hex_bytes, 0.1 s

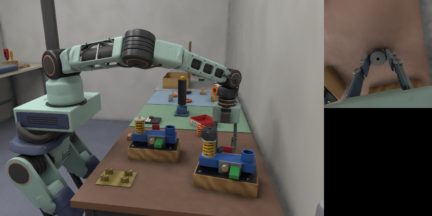R 235 455 928, 0 100 0, 96 0 -29, 48. Base. Camera 483, 0 29 96, 100 1 0

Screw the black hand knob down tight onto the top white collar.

7FA7F57738017FF7E3B34800800800
